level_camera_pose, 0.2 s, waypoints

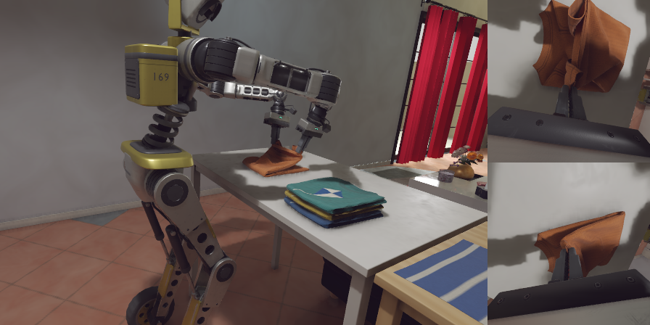R 243 279 1204, -32 94 9, -79 -21 -58, 4. L 155 280 1344, -6 94 -33, -85 -22 -47, 4. Base. Camera 1130, 2 28 96, 100 -6 0
R561570551468594509421479442004 L539570586494594467415478453004 B500500500

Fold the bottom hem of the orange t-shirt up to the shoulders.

R560565551469594510421480442006 L538566586495594467415479452006
